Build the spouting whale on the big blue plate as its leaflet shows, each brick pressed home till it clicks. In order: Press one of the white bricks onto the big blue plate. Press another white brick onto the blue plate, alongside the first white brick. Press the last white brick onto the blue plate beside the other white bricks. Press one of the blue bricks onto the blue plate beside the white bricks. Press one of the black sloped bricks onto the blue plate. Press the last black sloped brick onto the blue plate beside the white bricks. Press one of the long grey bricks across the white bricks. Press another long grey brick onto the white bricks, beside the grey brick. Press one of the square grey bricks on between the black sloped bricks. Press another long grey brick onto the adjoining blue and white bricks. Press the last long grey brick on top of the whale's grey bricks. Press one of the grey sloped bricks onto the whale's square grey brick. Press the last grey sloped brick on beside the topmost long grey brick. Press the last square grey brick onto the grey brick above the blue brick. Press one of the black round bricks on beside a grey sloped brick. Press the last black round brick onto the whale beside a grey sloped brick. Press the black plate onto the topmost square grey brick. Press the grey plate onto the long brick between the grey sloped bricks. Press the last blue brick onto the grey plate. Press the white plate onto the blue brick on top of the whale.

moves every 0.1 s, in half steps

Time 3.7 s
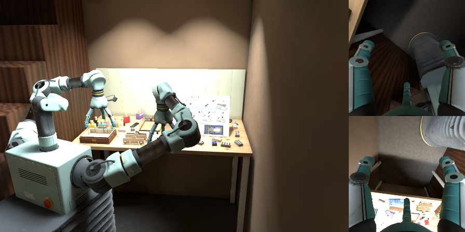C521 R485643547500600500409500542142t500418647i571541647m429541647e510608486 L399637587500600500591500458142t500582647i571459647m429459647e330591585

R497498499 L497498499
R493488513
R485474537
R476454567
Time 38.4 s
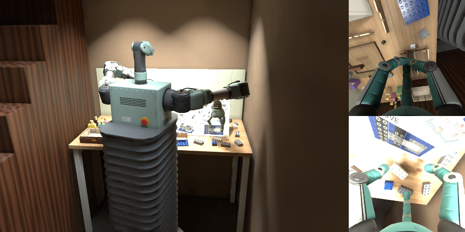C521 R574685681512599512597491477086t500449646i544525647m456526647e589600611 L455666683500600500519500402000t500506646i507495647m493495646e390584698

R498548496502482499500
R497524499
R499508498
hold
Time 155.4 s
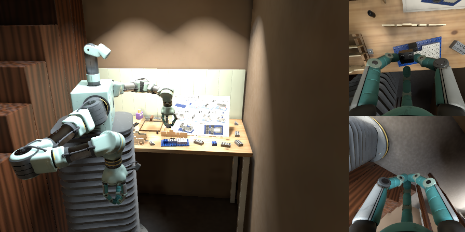C521 R444666460500600500499500400000t500494646i505506647m492505647e376617447 L488677670502599513594494533030t500525647i522487647m484491644e441619715

L534582401499492498500
L519584441
L508570471
L500546491
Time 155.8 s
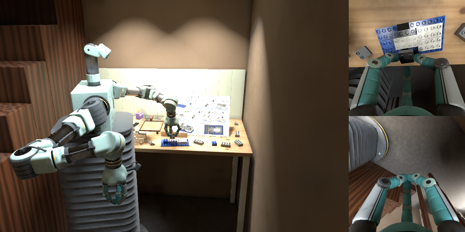C521 R444666460500600500499500400000t500494646i505506647m492505647e375617447 L493690657502599513593494537030t500525647i522487647m484491644e450628706

L498526501
L498510501
hold
hold
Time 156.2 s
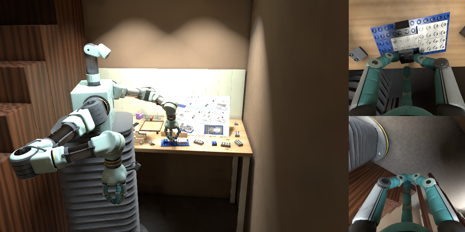C521 R444666460500600500498500400000t500494646i505506647m492505647e375617447 L493694657502599512593493537030t500525647i522487647m484491644e450631705

hold
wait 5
L497498504
hold
hold
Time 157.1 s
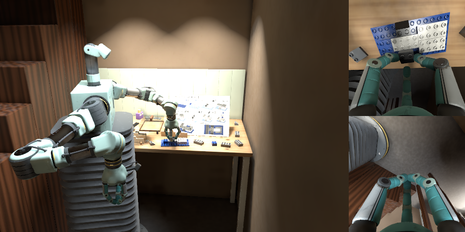C521 R444666460500600500499500400000t500494646i505506647m492505647e375617447 L493694657502599512593493537030t500525647i522487647m484491644e449630706

hold
L499502498500496500500
L500508496500494500500
L502516495e509502491
L501520497e506500495
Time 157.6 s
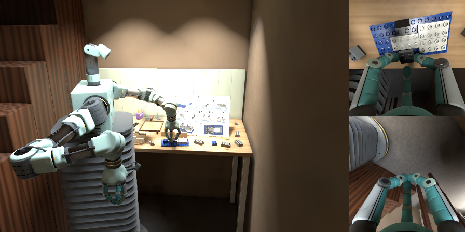C521 R444666460500600500499500400000t500494646i505506647m492505647e375617447 L493695656502599512592494539030t500525647i522487647m484491644e450631705

L500522500
L498520501
L496516502
L497512504
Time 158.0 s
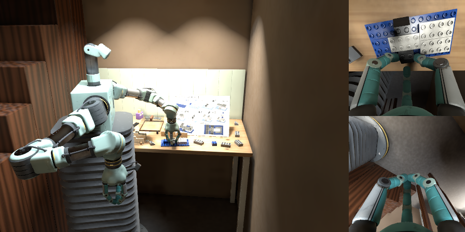C521 R444666460500600500499500400000t500494646i505506647m492505647e375617447 L493699656502599512592494539030t500525647i522487647m484491644e450632704

L498510505
L498508505
L498506505
L500502504
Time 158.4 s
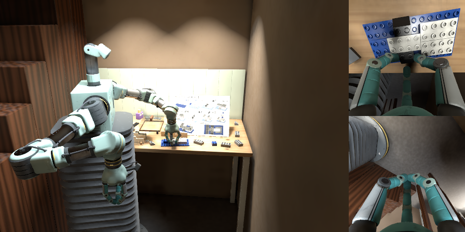C521 R444666460500600500498500400000t500494646i505506647m492505647e375617447 L493700657502599512592494539029t500525647i522487647m484491644e450633704

L502500504
L502498504
L499498503
L495498503
L492498502
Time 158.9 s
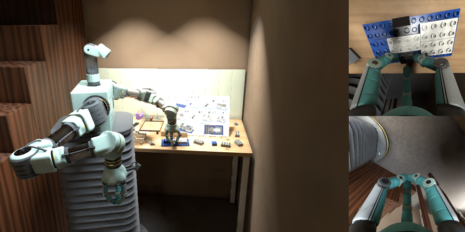C521 R444666460500600500498500400000t500494646i505506647m492505647e376617447 L494700657502599512592494539029t500525647i522487647m484491644e450633704

L490500503
L494500501
L498498501
hold
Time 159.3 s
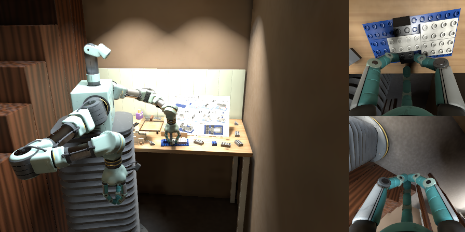C521 R444666460500600500499500400000t500494646i505506647m492505647e375617447 L493700657502599513592494539030t500525647i522487647m484491644e449633705

hold
hold
hold
L501500502
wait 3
L498498501t500497499i498504499
L498496501t500501500i499500500
L498494501t500502500i501499500m499499500
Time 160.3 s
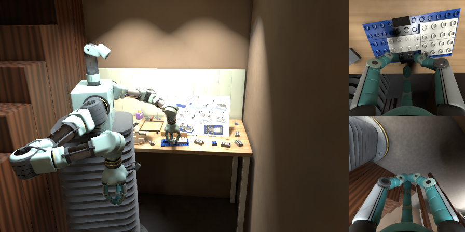C521 R444666460500600500498500400000t500494646i505506647m492505647e376617447 L493700657502599513592494539030t500525647i522486647m484491644e450633705

L498492501t500503500i502499500m497498500
L498484501t500503500i503499500m496498500
L498474501
L498464501m497498501
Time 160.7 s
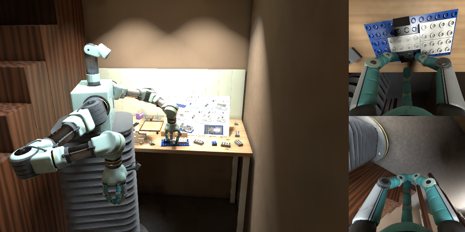C521 R444666460500600500499500400000t500494646i505506647m492505647e375617447 L494699657502599512592494539037t500529647i525485648m481489644e450632705

L498462501m496498502
L496470502i500501499m496498502
Lm497498501
hold
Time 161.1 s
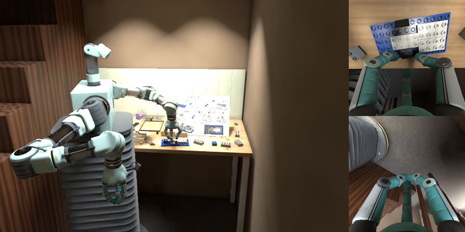C521 R444666460500600500499500400000t500494646i505506647m492505647e375617447 L493694657502599512592493539040t500529647i525485647m477487646e450629705

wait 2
Lm499500500
Lt500495500i496502500m503502500
L499498503498500501500t500494500m504502500
L499498507496500500500t500494500i496502500m504502500
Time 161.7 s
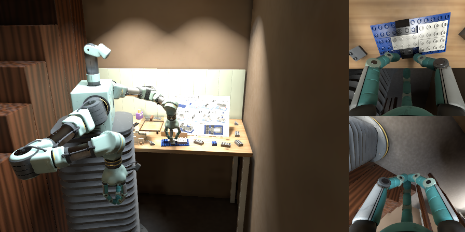C521 R444666460500600500498500400000t500494646i505506647m492505647e375617447 L493694657501599512592494539033t500524647i522487647m478487646e450629706

L500500509494500501500t500494500i496503500m504502500
L498500510494500501500t500494500i496503500m504502500
L498500510494500501500t500494500i496503500m504502500
L497500508494500501500t500494500i495502500m504502500
